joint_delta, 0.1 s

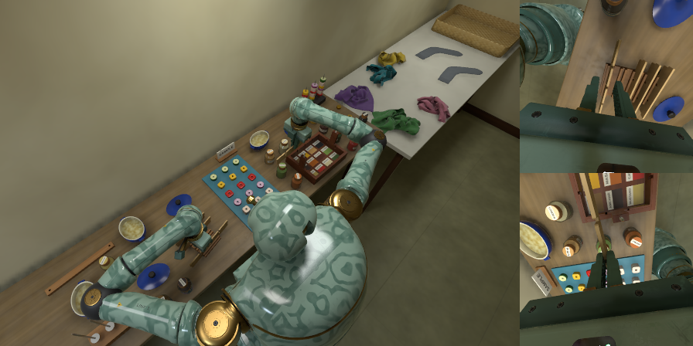R joints 107 78 -88 108 139 -124 -20, 418 -425 1067, 0 0 -100, -100 -6 0, 4. L joints 94 41 -85 131 128 -115 52, 348 139 1002, -1 0 -100, 97 24 -1, 24. Torso joints 326. Base. Camera -43 232 1958, 41 -41 -82, -68 -74 2

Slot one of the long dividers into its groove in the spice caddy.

R487528513428491481420496 L500500500500500500501500 B500500500
